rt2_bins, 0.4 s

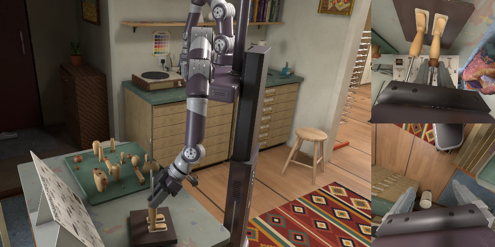R 305 -276 359, 0 0 -100, 0 100 0, 94. L 35 659 142, 49 35 -80, -59 81 -1, 24. Base. Camera -376 1427 799, 34 -86 -39, -92 -38 4

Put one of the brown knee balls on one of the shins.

0 128 128 128 128 128 128 0 128 128 128 128 128 128 149 128 128 128
